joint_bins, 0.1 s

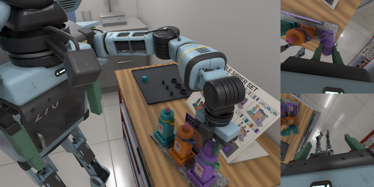R joints 131 37 -73 101 -63 115 -107, 395 -174 458, 0 0 -100, 0 -100 0, 110. L joints 114 16 -101 66 96 -86 107, 598 122 205, 5 6 -100, 85 -52 1, 31. Torso joints 476. Base. Camera 587 -290 658, -40 71 -57, 88 48 -2

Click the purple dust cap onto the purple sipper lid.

128 128 128 128 128 128 128 255 127 128 128 128 127 129 128 0 128 128 128 128
